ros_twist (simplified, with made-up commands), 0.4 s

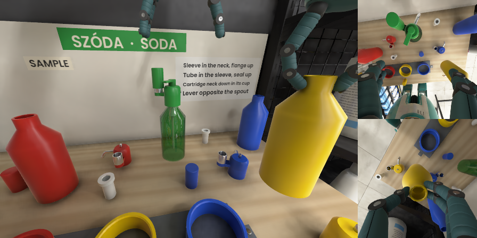R 396 -212 280, 0 1 -100, 65 76 1, 26, tips 0 -21 144, 12 21 146, -12 22 146. L 501 -11 369, 0 1 -100, 0 -100 -1, 126, tips 0 75 145, 12 -74 147, -12 -74 147. Base. Camera 201 -2 297, 93 -1 -37, -1 -100 0

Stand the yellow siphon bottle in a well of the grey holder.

right_twist: {linear: {x: -0.113, y: 0.165, z: 0.056}, angular: {x: -0.01, y: 0.01, z: -0.27}}
right_gripper: {position: 0.011}
right_thumb: {thumb_x: 0.000, thumb_y: 0.000, thumb_z: 0.000}
right_index: {index_x: 0.000, index_y: 0.000, index_z: 0.000}
right_middle: {middle_x: 0.000, middle_y: 0.000, middle_z: 0.000}
left_twist: {linear: {x: 0.004, y: -0.006, z: -0.012}, angular: {x: 0.00, y: 0.00, z: 0.00}}
left_gripper: {position: 0.126}
left_thumb: {thumb_x: 0.000, thumb_y: 0.000, thumb_z: 0.000}
left_index: {index_x: 0.000, index_y: 0.000, index_z: 0.000}
left_middle: {middle_x: 0.000, middle_y: 0.000, middle_z: 0.000}
cmd_vel: {linear: {x: 0.000, y: 0.000}, angular: {z: 0.000}}
